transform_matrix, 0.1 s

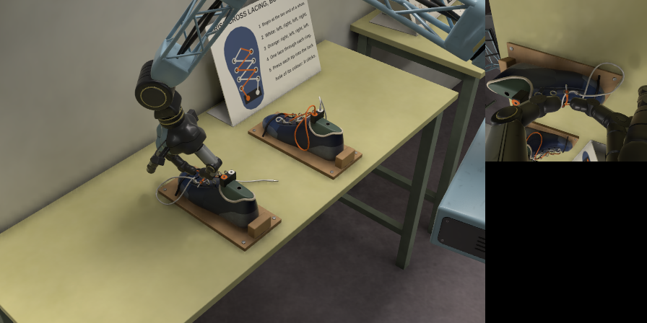R 761 43 104, -18 -20 -96, 98 -3 -18, 14, tips 0 -20 158, 30 124 157, 0 17 161, -30 124 157. Base. Camera 60 969 1087, 41 -66 -63, -86 -52 -2
matrix: -0.008 0.984 -0.180 0.761 0.979 -0.029 -0.200 0.043 -0.202 -0.178 -0.963 0.104; gripper: 0.014; thumb: 0.000 -0.020 0.158; index: 0.030 0.124 0.157; middle: 0.000 0.017 0.161; ring: -0.030 0.124 0.157
base: 0.000 0.000 0.000

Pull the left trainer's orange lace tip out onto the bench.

matrix: 0.031 0.983 -0.181 0.761 0.971 -0.073 -0.228 0.047 -0.237 -0.168 -0.957 0.107; gripper: 0.012; thumb: 0.000 -0.019 0.158; index: 0.030 0.124 0.158; middle: 0.000 0.017 0.160; ring: -0.030 0.124 0.158
